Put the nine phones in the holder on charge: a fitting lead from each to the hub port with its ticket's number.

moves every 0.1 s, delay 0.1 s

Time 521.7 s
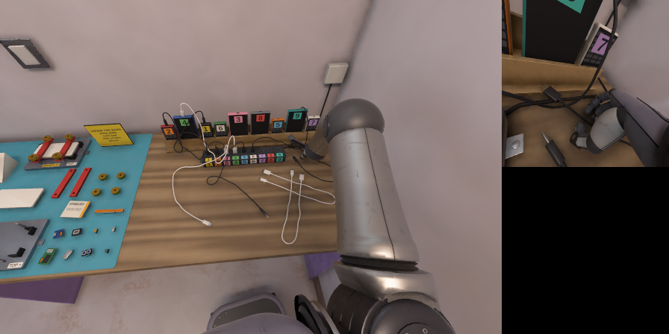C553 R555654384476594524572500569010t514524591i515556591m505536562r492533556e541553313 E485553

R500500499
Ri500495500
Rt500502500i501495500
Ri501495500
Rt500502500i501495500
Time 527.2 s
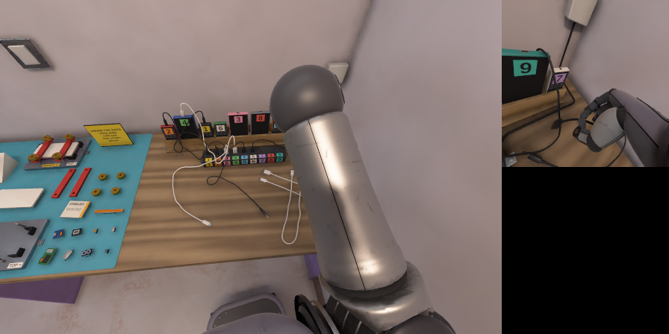C553 R557626376483594530587500549000t515531590i516543592m506537554r492536549e516535303 E485553

hold
hold
hold
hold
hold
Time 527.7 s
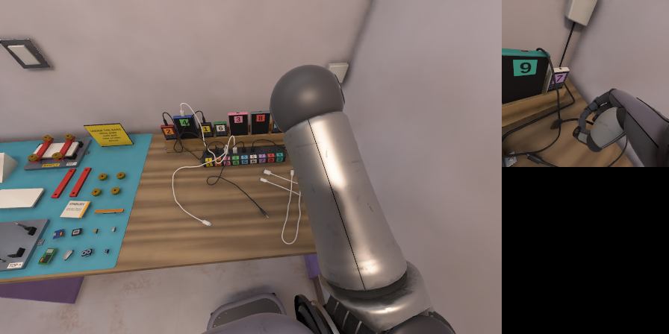C553 R557626376483594530587500549000t515531590i516543592m506537554r492536549e516535303 E485553

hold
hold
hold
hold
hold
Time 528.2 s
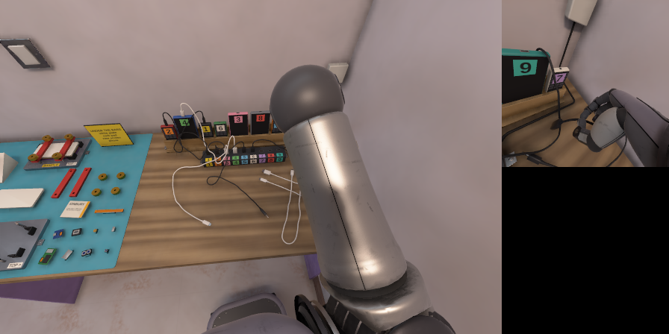C553 R557626376483594530587500549000t515531590i516543592m506537554r492536549e516535303 E485553

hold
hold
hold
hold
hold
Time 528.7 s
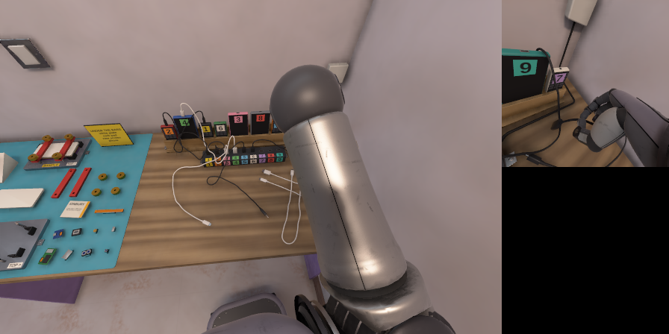C553 R557626376483594530587500549000t515531590i516543592m506537554r492536549e516535303 E485553

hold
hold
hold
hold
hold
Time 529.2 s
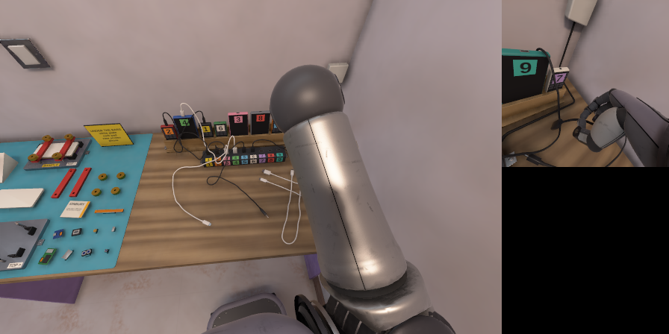C553 R557626376483594530587500549000t515531590i516543592m506537554r492536549e516535303 E485553

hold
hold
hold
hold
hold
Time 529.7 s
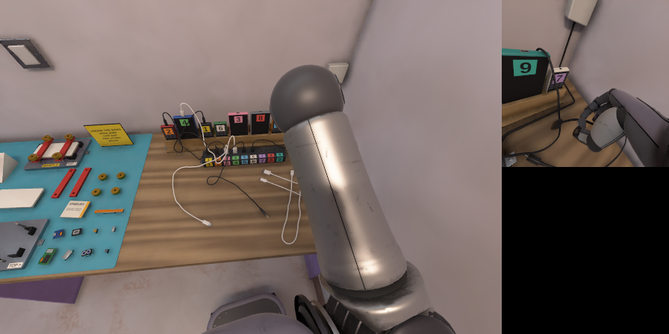C553 R557626376483594530587500549000t515531590i516543592m506537554r492536549e516535303 E485553

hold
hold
R499499498
R501499493501502500500
R504499486501504500500
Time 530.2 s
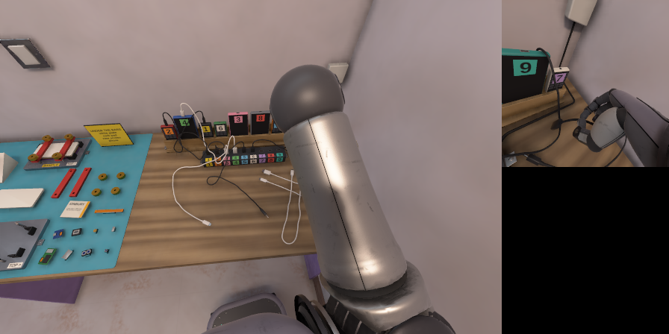C553 R558626375484594530588500548000t515531590i516543592m506537554r492536549e517535303 E485553

R511501480500509500500
R517505478500513500500
R521514480500516500500
R522522484500516500500
R520529487500513500500
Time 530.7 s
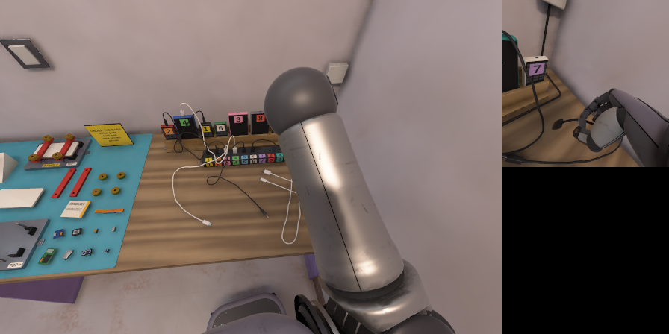C553 R565630368489594533595500531000t515531590i516543592m506537554r492536549e513538304 E485553

R516533488500509499500
R513534485500506499500
R510534482
R508532479
R505529479
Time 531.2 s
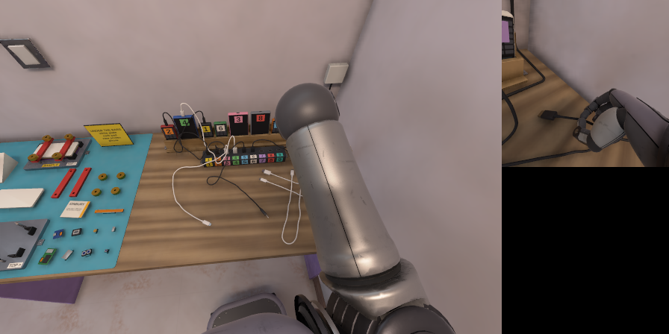C553 R571646361493594533598500522000t515531590i516543592m506537554r492536549e523544309 E485553

R503524481
R502518485
R501510491
hold
hold
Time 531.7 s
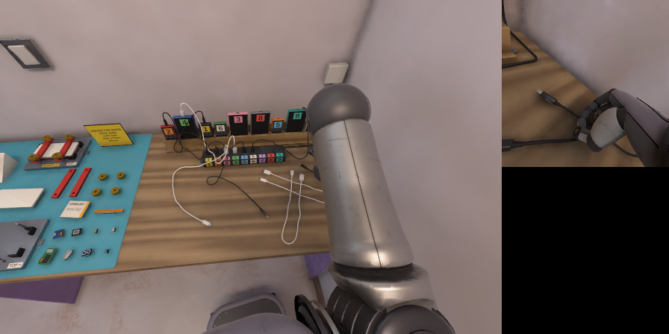C553 R572653356493594533597500522000t515531590i516543592m506537554r492536549e532546310 E485553

hold
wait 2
Rt500499500i500502499m500500502r500499502
Rt499490502i498514501r500499504
Rt498484501i497521500m500499506r500498506
R499499499t499484501i498518500m500500504r500499505
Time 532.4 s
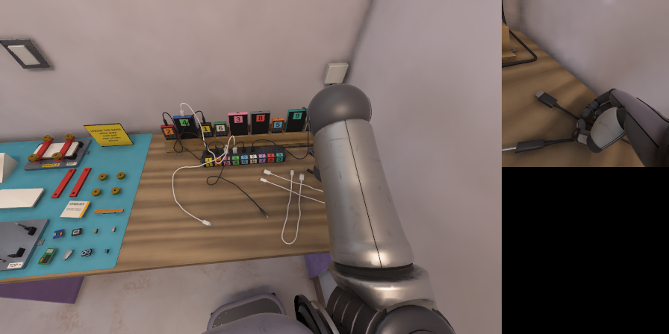C553 R573653356493594533598500522011t514523592i514556592m506537557r492534553e532546310 E485553

Rt499490500i499510499m500500505
Rt500496499
hold
R499498499
R499493499
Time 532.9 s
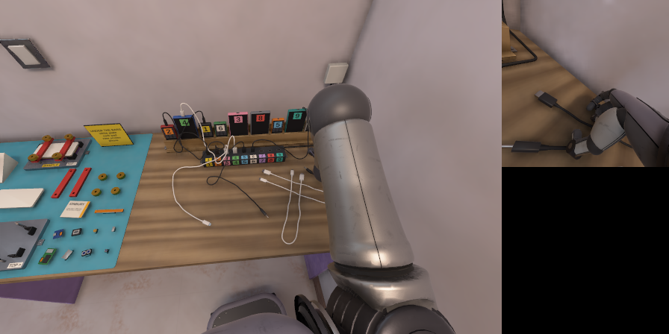C553 R572653356493594533597500522025t514513591i513565592m506537562r492534556e532546310 E485553

R499488500501499500500
R498485506505498499500
R496486512509496499500t500504500i500496500
R494487516511495498500t500505500i500495500
R494489516511495498500i500495500
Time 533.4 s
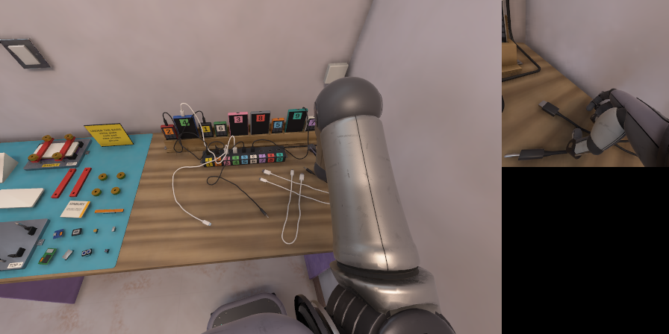C553 R571648359492591541597496526021t514516591i514562592m506537562r492534556e535542309 E485553

R494489515510496498500i500495500
R495491512509496499500i500496500
R497494507t500501500i500497500
Rt500503500
Rt500500499i500498499
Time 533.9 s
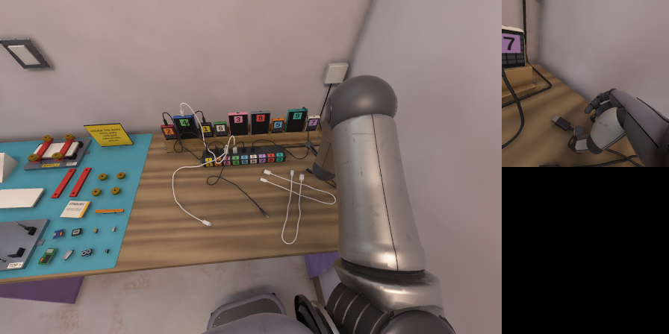C553 R570645364492586550595492530015t514519591i514557592m506537562r492534556e538542309 E485553

Rt501503499i501496499m500500499r500500499
Rt501500500i500499500m499500500r500500499
R499499499t500504499i500497499m500500499
Rt500501500i499502500m500500501r500500501
Rr500500501
R499500499
Ri500501501
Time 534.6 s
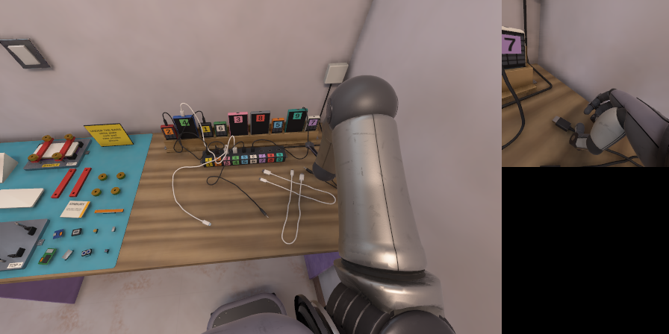C553 R570645365492586550595492530012t514522590i514556591m505537563r492534556e538542309 E485553

hold
hold
R497505506
R494512513500500499500
R493517516
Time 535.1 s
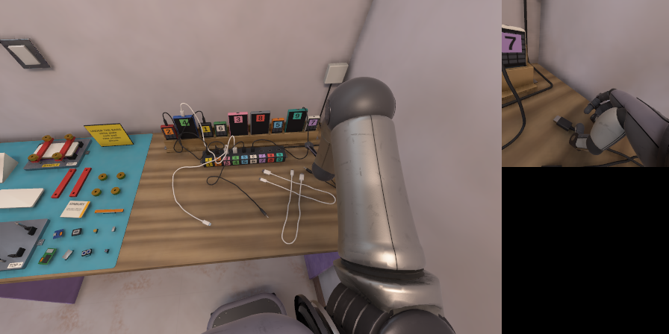C553 R569647367492586550595491530012t514522590i514557592m505537563r492534556e537544310 E485553

R494518513
R496515507
R498511502
R499507500
R499504500
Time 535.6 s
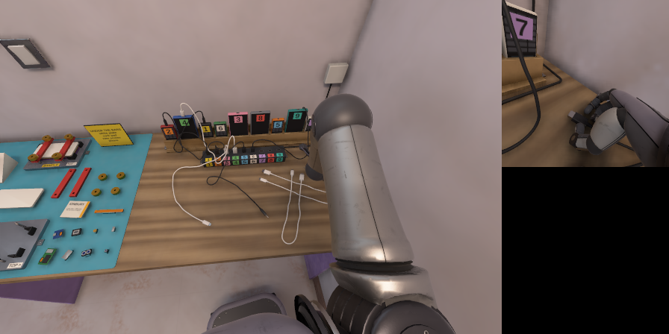C553 R568653370492586550595491530012t514522590i514557592m505537563r492534556e535551312 E485553

hold
hold
R500501499t500499501
Rt500504501i500495500
hold
Ri501495500
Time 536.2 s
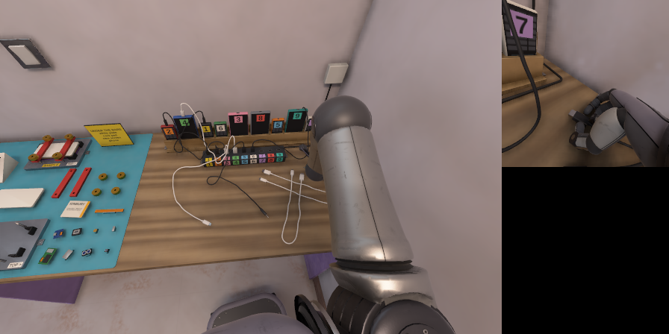C553 R568654370492586550595491530008t515525590i515553592m505537563r492534556e536552313 E485553

Ri501495500
hold
Rt500503498i501494497m500500499r500500499
Rt500510495i502489493m500500497r500500497
Rt501515492i503485490
R499498499m500500497r500500498
